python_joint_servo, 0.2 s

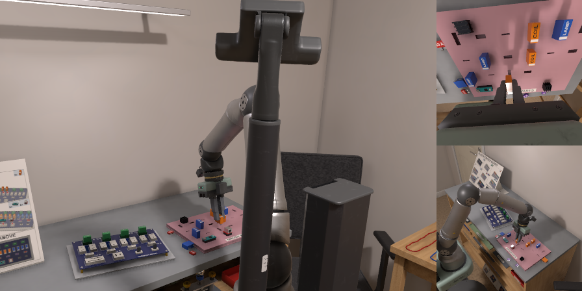R joints 35 23 18 107 -13 66 -11, 428 -174 61, -27 -1 -96, 0 -100 1, 12. Torso joints 439. Base. Camera -530 622 625, 75 -61 -25, -62 -78 4
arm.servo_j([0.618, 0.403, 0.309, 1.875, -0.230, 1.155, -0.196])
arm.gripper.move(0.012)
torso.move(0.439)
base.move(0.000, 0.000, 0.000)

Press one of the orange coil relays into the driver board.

arm.servo_j([0.623, 0.352, 0.366, 1.832, -0.210, 1.264, -0.160])
arm.gripper.move(0.000)
